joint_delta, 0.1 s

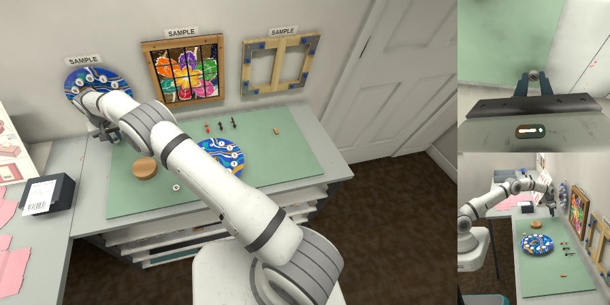R joints -44 70 45 -5 56 26, 633 525 55, 17 6 -98, -35 94 0, 23. Torso joints 525. Base. Head -7 53. Camera -3 142 747, 59 -7 -80, -12 -99 0

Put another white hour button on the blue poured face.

R525412647532432326478 B500500500 E500500
